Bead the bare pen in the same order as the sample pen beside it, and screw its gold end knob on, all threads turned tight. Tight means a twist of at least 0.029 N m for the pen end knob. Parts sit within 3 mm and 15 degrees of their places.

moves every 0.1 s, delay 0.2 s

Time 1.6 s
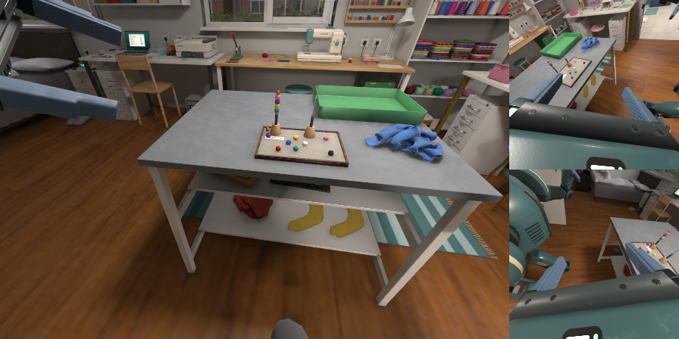C538 R570525285414538534520463591110e630569230 L463514313581541543524543413110e386560290

hold
R500498500 L500498500
R500493500e500493500 L500493500e500493500
R500485500e500486500 L500485500e500485500
R500479500e500479500 L500479500e500479500
R500474500e502473499 L500474500e500474501
R500475500e502474499 L500475500e500474501
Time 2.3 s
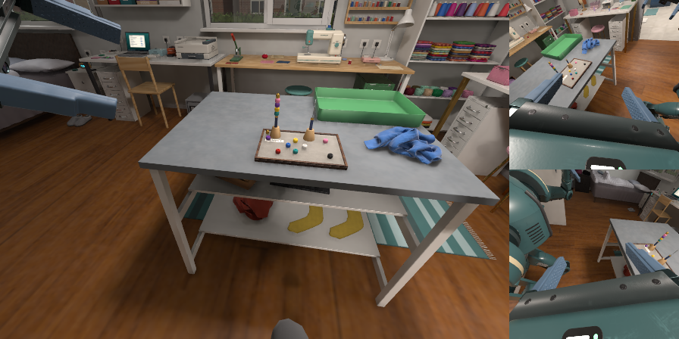C537 R569521282414538534519463591110e629567228 L461511310581541543524543413110e385558287

R500478500e501478500 L500478500e500478501
R500481500e500482501 L500481500e500482500
R500481500e500482500 L500481500e500482500
R500481500e500481500 L500481500e500481500
R500481500e500481500 L500481500e500481500
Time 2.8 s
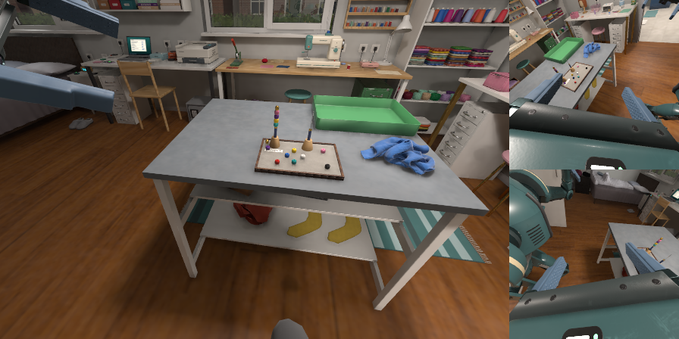C536 R569519291414538534519463591110e629563237 L461508319581541543524543413110e384554297

R500482500e499483500 L500483500e500483499
R500481500e499481500 L500481500e500481499
R500480500e499480500 L500479500e500480500
R500483500e498484501 L500482500e500482499
R500490500e498490501 L500490500e500490498
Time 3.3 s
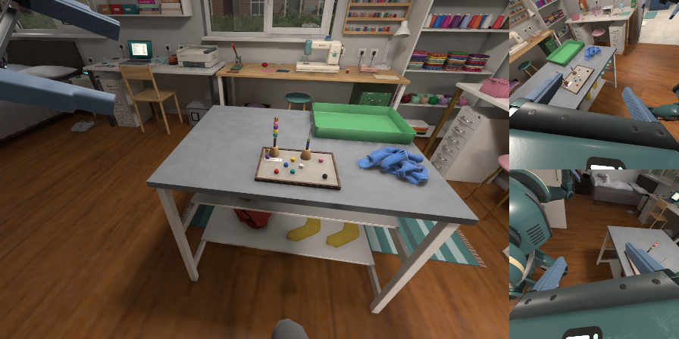C538 R570521284414538533519463591110e631566230 L462511311580541543525543413110e385557288

hold
hold
R500499500 L500499500
hold
hold
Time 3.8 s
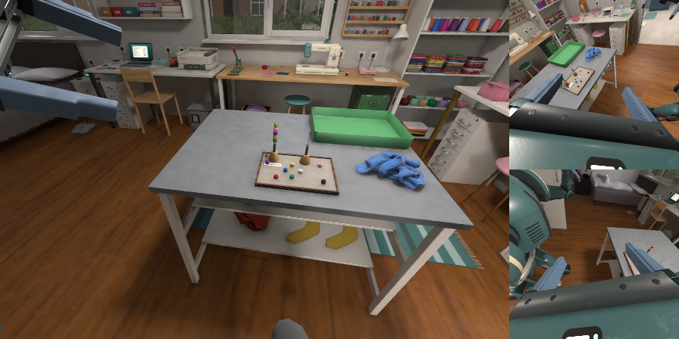C538 R571523288413538532517463591110e632567234 L463512313580541545526543414110e386558288

B502501498
B509503489
B521507475
B534511460
B545514448
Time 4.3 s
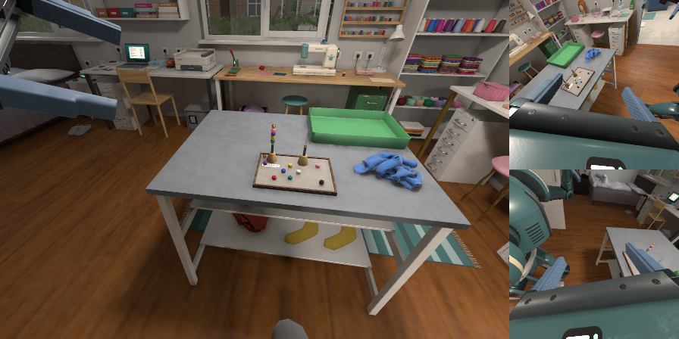C538 R571522288413538533518462591110e632567235 L463512314580541544525543414110e386557289

B553516438
B558517432
B561518428
B561518428
B558517432
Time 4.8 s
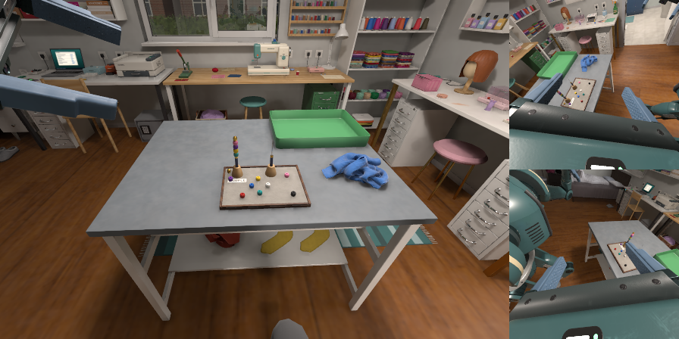C537 R576525285416538538524463590110e633570227 L469515318583541538520543412110e392561299

B552515439
B544513448
B534510459
B522507474
B509503489
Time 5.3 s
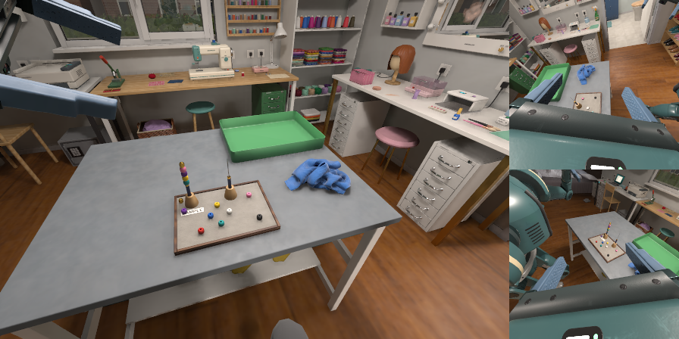C537 R571522286415538536522463590110e630566230 L464511317582541540522543412110e387557295

hold
hold
hold
hold
hold
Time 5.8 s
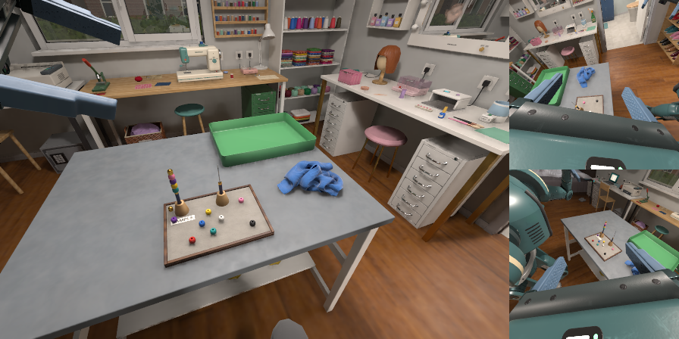C537 R571523289414538534519463591110e631567234 L463512316581541543524543413110e386558294

hold
L501510503498497500460
L503521507495493501460
L504533511493489501460
L505541513491486501460
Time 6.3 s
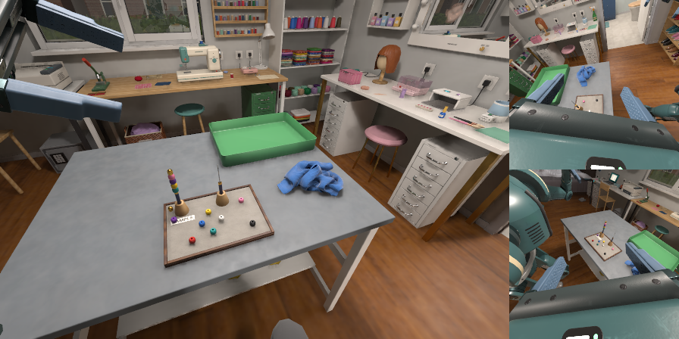C537 R571523289414538534519463591110e631567234 L463517318578543545528540413096e385560292

L506546514490485501460
L506548514489485501460e499516489
L506548514489485501460
L505546514490485501467
L505544513490485502500
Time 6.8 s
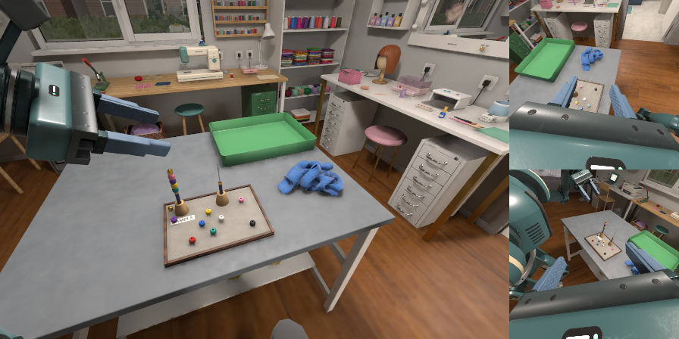C537 R571523289414538534519463591110e631567234 L466538325565552555549526417055e383567286

L505542513489485502500
L505542513489485501500
L505543512489485501500
L505544511490485502500
L505544511490485502500
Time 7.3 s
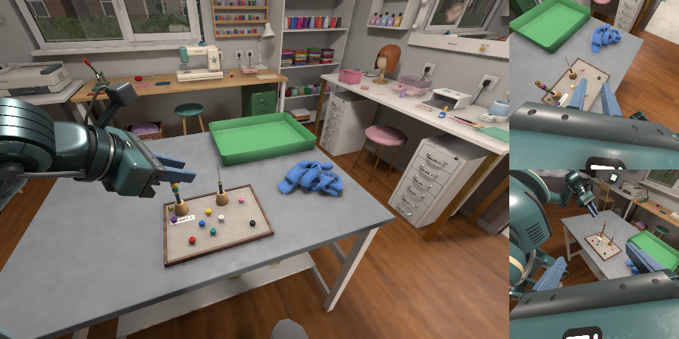C537 R571523289414538534519463591110e631567234 L469562332548565559570513430027e385573285

L505544512489485501500
L505544512489485501500
L505544512490485502500
L506542511490486502500
L505533508492489501500
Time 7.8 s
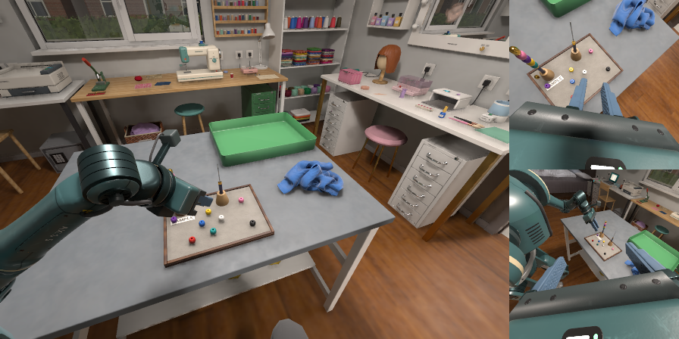C537 R571523289414538534519463591110e631567234 L472586339529578556587503450027e394582288

L503523506495492501500
L501512503
L500504501499498500500
hold
hold
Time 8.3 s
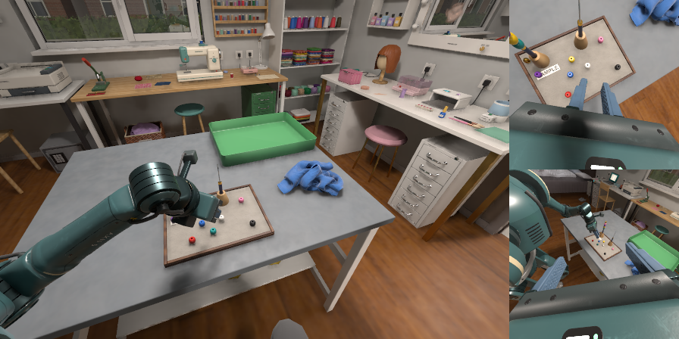C537 R571523289414538534519463591110e631567234 L473600342519584551593500464027e401589289

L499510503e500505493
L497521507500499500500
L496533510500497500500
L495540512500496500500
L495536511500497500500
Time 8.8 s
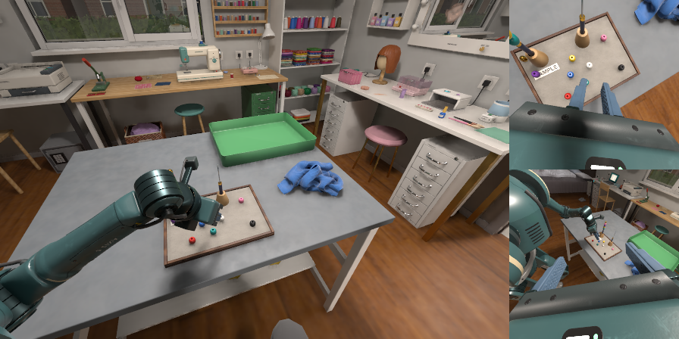C537 R571523289414538534519463591110e631567234 L472606344519584551594500466027e401591287

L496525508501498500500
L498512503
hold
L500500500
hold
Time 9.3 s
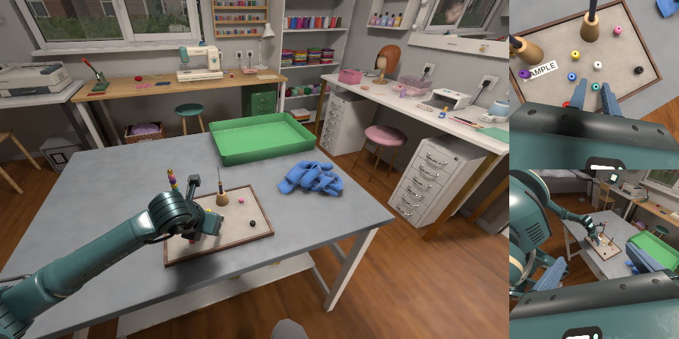C537 R571523289414538534519463591110e631567234 L471620348516584552595500470027e400594281

L501500500
L507497502500501500500
L514494504500503500500
L517498504500504500500
L516503504500504499500
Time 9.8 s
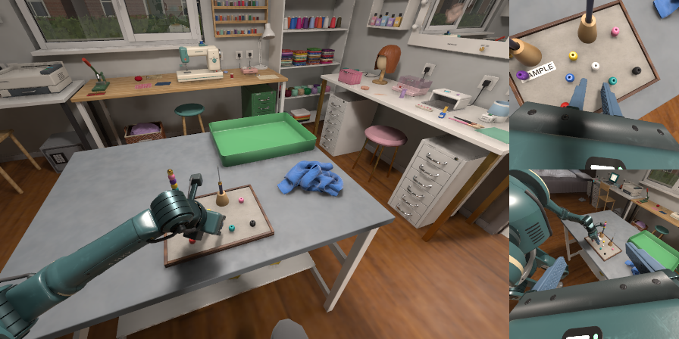C537 R571523289414538534519463591110e631567234 L473619349517584552595500468027e403595283

L510504503
L503501501501501500500
hold
hold
L506498501500502500500
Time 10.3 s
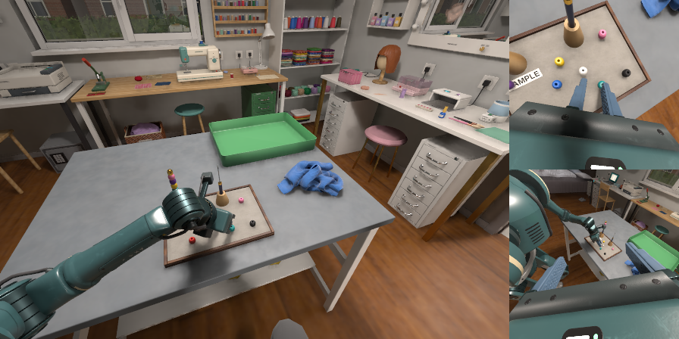C537 R571523289414538534519463591110e631567234 L478620350520583552593500464027e405596285

L512496502500503500500
L514499503500504500500
L512503502500504500500
L507503501
hold
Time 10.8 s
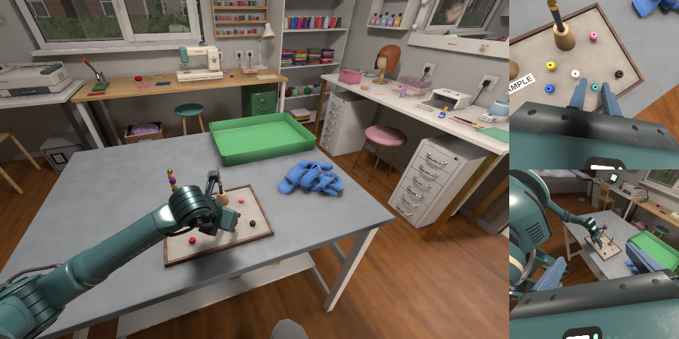C537 R571523289414538534519463591110e631567234 L482619351522583551592500460027e408596287

hold
hold
L500507501
L500513501
L500515501
L500513500
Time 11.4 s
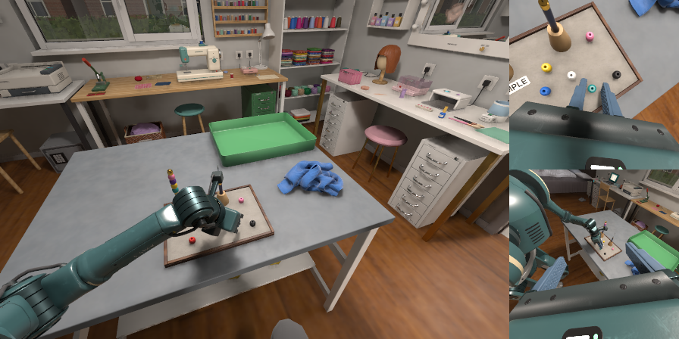C537 R571523289414538534519463591110e631567234 L483622351522583551591500459027e409597287

L501508500
L500503500
hold
L500500500500500499487
hold
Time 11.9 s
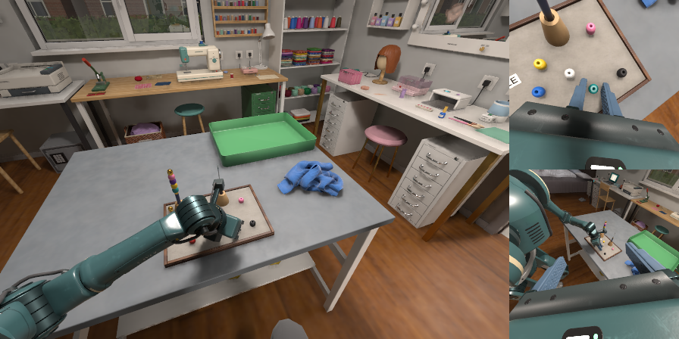C537 R571523289414538534519463591110e631567234 L484626351522583551591500459027e409598285

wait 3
L500500500500500500496
hold
hold
L499490501
L498479502
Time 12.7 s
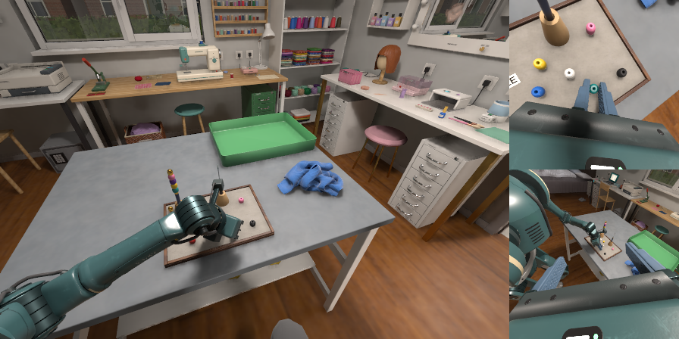C537 R571523289414538534519463591110e631567234 L484626351523583551591500459016e409598285

L495467506
L492460510
L487458517500500501500
L483460522
L480462524
